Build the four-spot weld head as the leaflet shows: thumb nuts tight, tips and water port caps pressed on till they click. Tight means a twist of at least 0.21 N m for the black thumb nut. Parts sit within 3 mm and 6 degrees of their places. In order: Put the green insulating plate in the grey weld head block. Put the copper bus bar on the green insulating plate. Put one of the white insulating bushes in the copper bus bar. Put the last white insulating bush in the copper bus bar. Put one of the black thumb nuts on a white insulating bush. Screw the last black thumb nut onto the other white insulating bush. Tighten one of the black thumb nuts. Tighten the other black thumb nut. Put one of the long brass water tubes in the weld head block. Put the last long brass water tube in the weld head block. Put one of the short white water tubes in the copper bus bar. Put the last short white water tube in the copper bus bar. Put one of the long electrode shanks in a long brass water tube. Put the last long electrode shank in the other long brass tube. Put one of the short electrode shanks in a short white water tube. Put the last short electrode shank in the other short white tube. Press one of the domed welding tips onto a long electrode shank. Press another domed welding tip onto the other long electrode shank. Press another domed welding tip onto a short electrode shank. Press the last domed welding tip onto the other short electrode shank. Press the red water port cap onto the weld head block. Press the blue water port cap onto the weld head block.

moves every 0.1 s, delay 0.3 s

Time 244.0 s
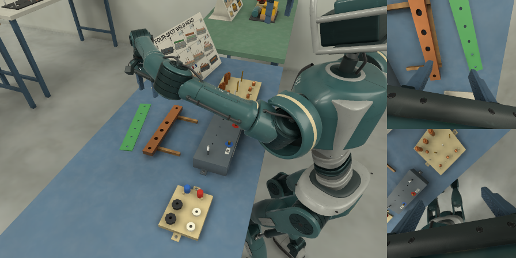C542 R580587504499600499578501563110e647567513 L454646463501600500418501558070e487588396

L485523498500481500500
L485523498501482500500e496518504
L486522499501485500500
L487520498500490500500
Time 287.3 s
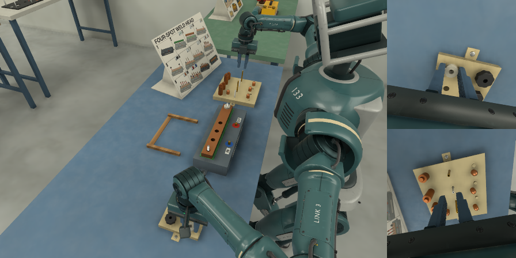C542 R558652530500600500594500466020e632607539 L499676341501600499406501534025e547615284

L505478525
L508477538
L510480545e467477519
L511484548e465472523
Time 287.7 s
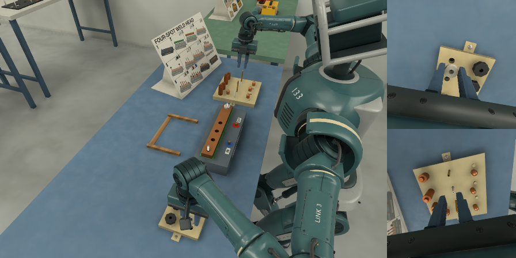C542 R558652530500600501594500466020e632607539 L500669346501600499406501534025e544613286

L511486549e464472528
L511486549e465474532
L511486549e467475535
L511486549e470474538
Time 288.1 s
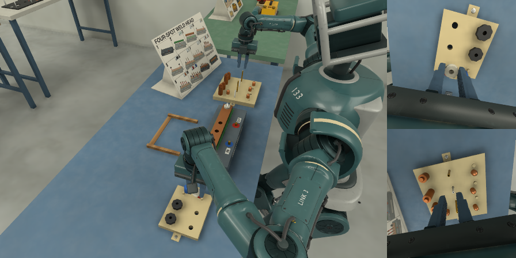C542 R558652530500600501594500466020e632607539 L504661365501600498406501534025e529602295

L511486549
L510485548
L510486548
L509491542
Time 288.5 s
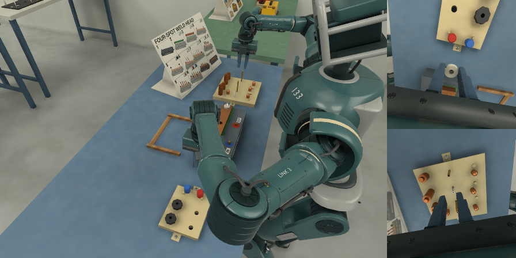C542 R558652530500600501594500466020e632607539 L509655385501600498406501534025e516591312

L507498532
L504503520
hold
hold
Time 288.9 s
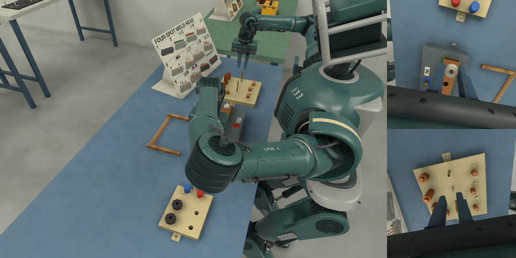C542 R558652530500600501594500466020e632607539 L512651402501600498406501534025e509586329

hold
L501500500
hold
hold
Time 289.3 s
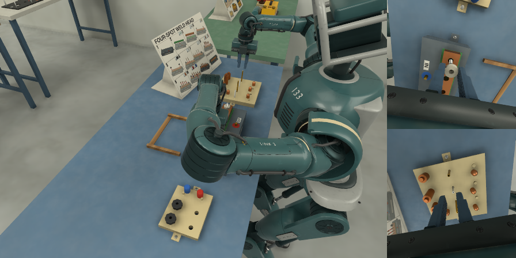C542 R558652530500600500594500466020e632607539 L513652404501600499406501534025e508586331

L500504500e500499501
L501509500e500499501
L501511500
L500511500
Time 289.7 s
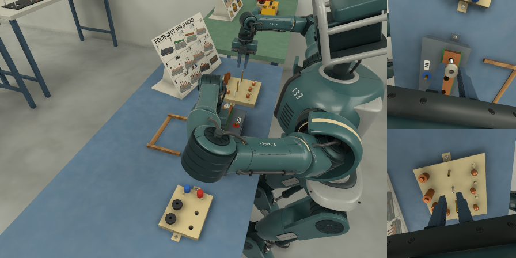C542 R558652530500600500594500466020e632607539 L513653405501600499406501534025e508585331

L500513500
L500515499
L500513500
L500508500
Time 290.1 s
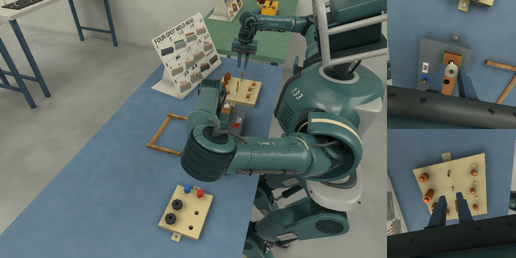C542 R558652530500600500594500466020e632607539 L513657405501600499406501534025e507587332

L500504500
hold
hold
hold
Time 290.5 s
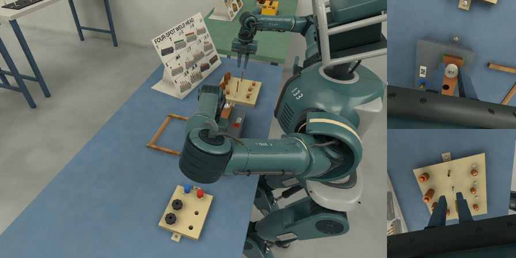C542 R558652530500600500594500466020e632607539 L513661404501600499406501534025e507589332

L500505500
L500509500500500500515
L500508500500500500513
hold
hold
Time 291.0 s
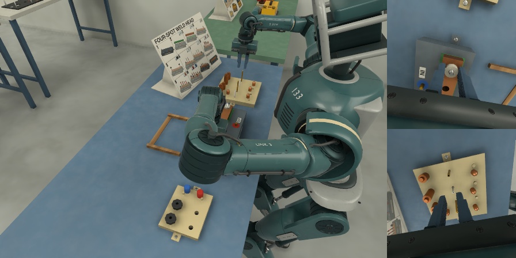C542 R558652530500600500594500466020e632607539 L513663404501600499406501534027e506590333

L500498500500500500508
L498488496
L494479489
L486483474
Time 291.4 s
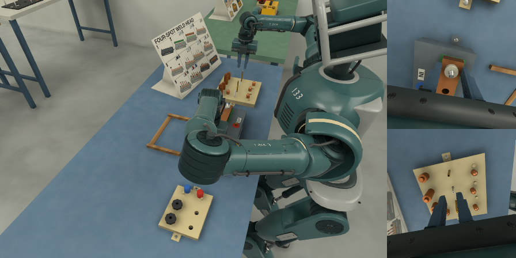C542 R558652530500600500594500466020e632607539 L513664404501600499406501533043e506590333

L479495461
L475504454e520512456
L475507453
L475508454
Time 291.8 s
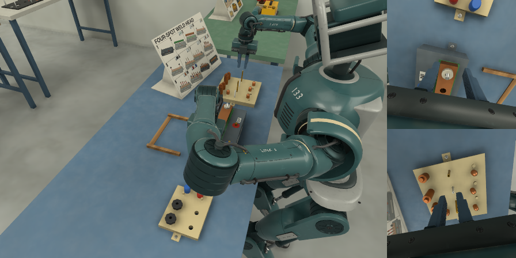C542 R558652530500600500594500466020e632607539 L508658395501600499406501534046e511591321

L475508453
L474508453
L475508455499500501500
L480507462
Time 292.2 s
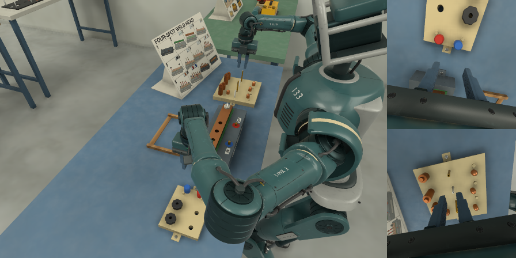C542 R558652530500600500594500466020e632607539 L498661375501600500406501534046e520598305

L485505471
L492503485
L497501495
hold
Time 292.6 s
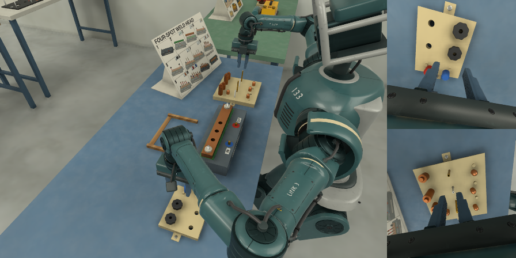C542 R558652530500600500594500466020e632607539 L489664359501600499406501534046e528604296

hold
hold
L499514500e498499502
L499528501e497501502
L499532500
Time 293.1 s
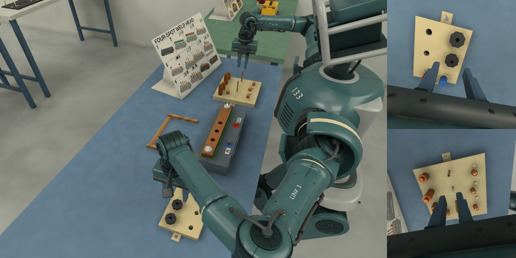C542 R558652530500600500594500466020e632607539 L488664358500600499406501534046e528604296

L500527500
L500517500
hold
hold
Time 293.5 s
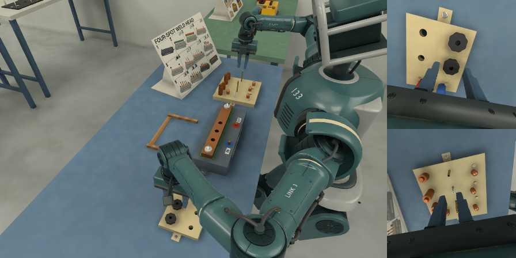C542 R558652530500600500594500466020e632607539 L488677358501600499406501534046e527605297

hold
L500500500500499500460
L500500500500499500460
L500500500500500500460
L500500500500500500465
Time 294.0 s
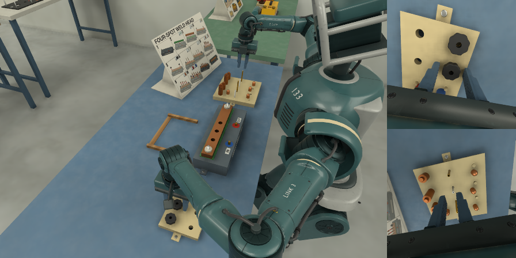C542 R558652530500600500594500466020e632607539 L488677358500600499406501534046e527606297

hold
hold
L500491500
L500477500
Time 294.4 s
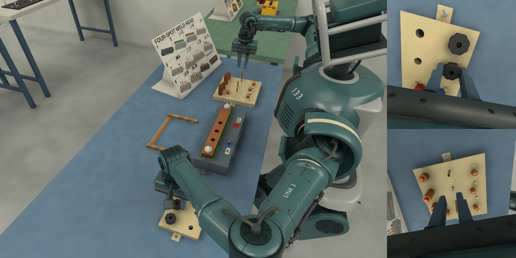C542 R558652530500600500594500466020e632607539 L488677358500600499406501533031e527606297

L501461502
L503450504
L507454516
L514470534e485480516
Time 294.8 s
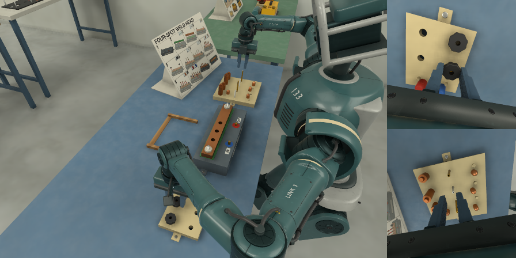C542 R558652530500600500594500466020e632607539 L488669358500600499406501533031e528604296

L520486547e477476527
L523495553e474478533
L524499554e473481538
L524501554e474482542
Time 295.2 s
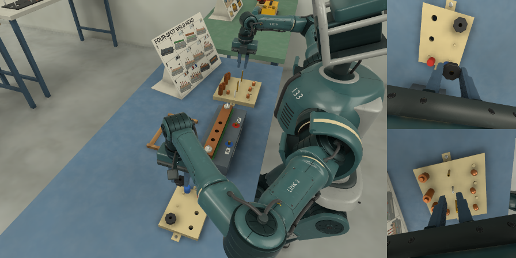C542 R558652530500600501594500466020e632607539 L493655370500600498406501533031e523597302

L524501554e476483545
L524500554501501499500e479484548
L523500555
L523500554
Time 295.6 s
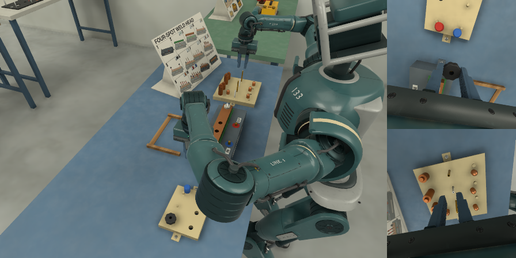C542 R558652530500600501594500466020e632607539 L503655392500600498406501533031e512589320

L524500554
L524500554
L523500554e498493558
L523500554
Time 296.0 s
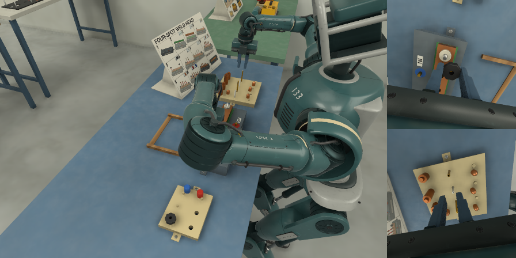C542 R558652530500600501594500466020e632607539 L513655415501600498406501534031e505584343

L523500554
L523500554
L523500553
L523500553
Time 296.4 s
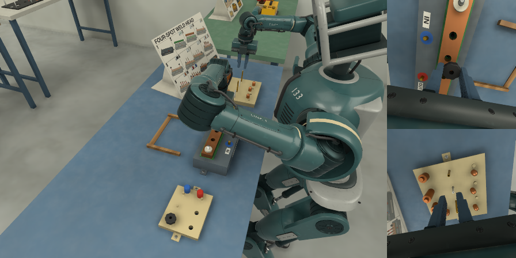C542 R558652530500600501594500466020e632607539 L523655437500600498406501534031e506582367

L521500549
L517500540
L511499526
L504499512
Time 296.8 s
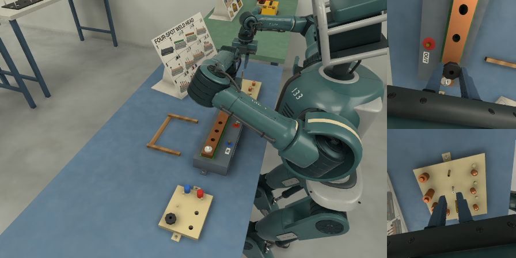C542 R558652530500600501594500466020e632607539 L532655459500600498406501534031e512585389

hold
hold
hold
hold
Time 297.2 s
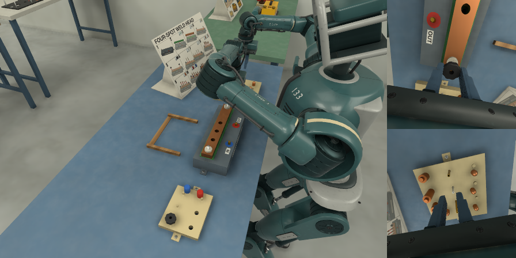C542 R558652530500600501594500466020e632607539 L535654466500600499406501534031e515586396

L500504499
L499508499e500500501
L499509500
L500508500
L500509500
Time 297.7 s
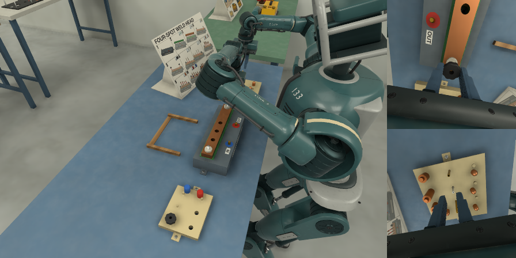C542 R558652530500600500594500466020e632607539 L535656466500600499406501534031e515586396

L500509500
L500506499
hold
hold
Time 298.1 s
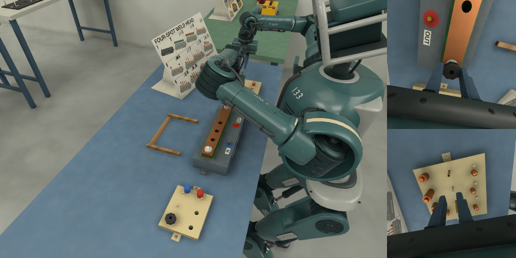C542 R558652530500600500594500466020e632607539 L535659466500600499406500534031e515587396

L499502499
L499501499
hold
L499501499500500500515
L499501499500500500511
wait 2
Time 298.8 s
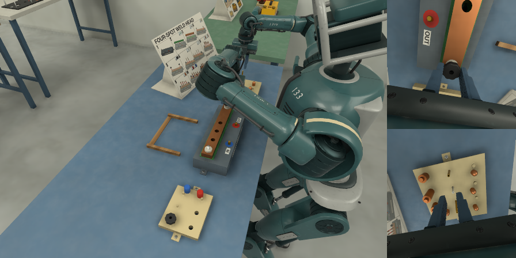C542 R558652530500600500594500466020e632607539 L535659466500600499406500534031e515587396

L500497499500500500504
L499487496
L496477490500499500500
L489478475500496500500
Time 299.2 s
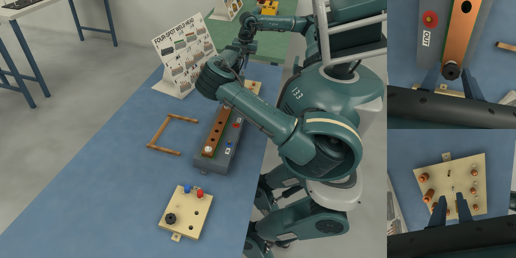C542 R558652530500600500594500466020e632607539 L535659466500600499406501534042e515587396

L483487460500492500500
L479496451500490500500
L478502449499490500500
L478504449499491500500e490495450
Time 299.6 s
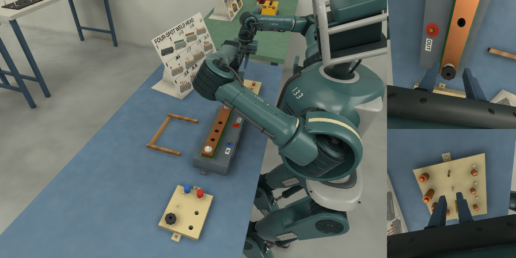C542 R558652530500600500594500466020e632607539 L530651454500600500404500526046e511582385

L479504449499491500500
L479503449500490500500
L478503449500490500500
L478504449499490500500
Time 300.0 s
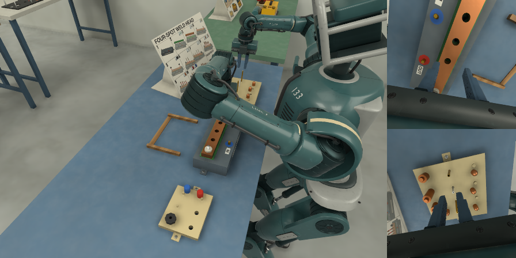C542 R558652530500600500594500466020e632607539 L522652435500600499401500515046e506580364

L479504450499490500500e506504449
L478503450499490500500e510505449
L478503450499491500500e512509449
L478503449499491500500e515512450
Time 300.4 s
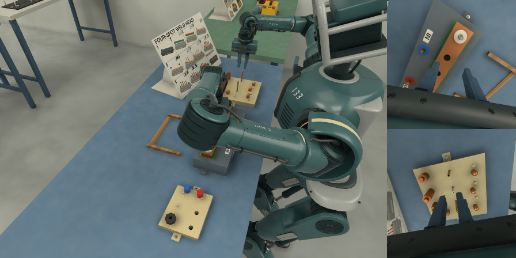C542 R558652530500600500594500466020e632607539 L513654414500600499400500500046e507582341

L478503450500490500500e518514452
L479503450500490500500e521516453
L478503450499491500500e522517458
L479503449499491500500e524518462
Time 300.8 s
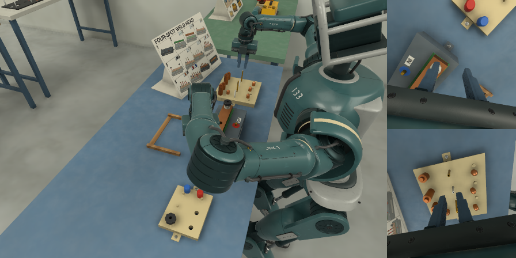C542 R558652530500600500594500466020e632607539 L504655393501600500401501486046e513587320

L478503449499490500500e525518465
L478503449499490500500
L478504450499490501500
L478504450499490501500
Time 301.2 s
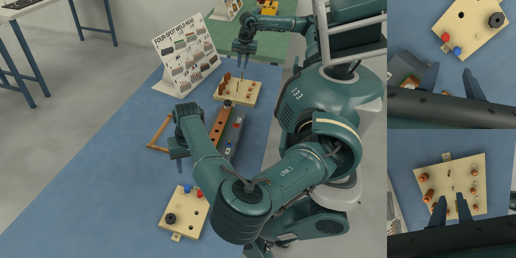C542 R558652530500600500594500466020e632607539 L495656372501600500404501473046e523594303

L479506452499491500500
L485514465499494500500
L491520481
L496515493500499500500
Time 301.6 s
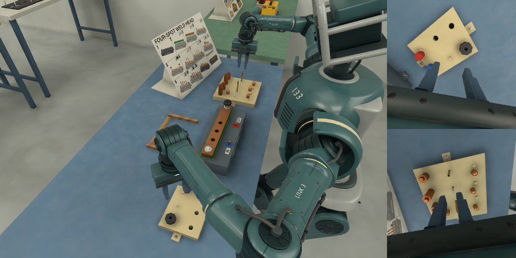C542 R558652530500600500594500466020e632607539 L486659351501600499408501460046e532603293

hold
hold
hold
hold
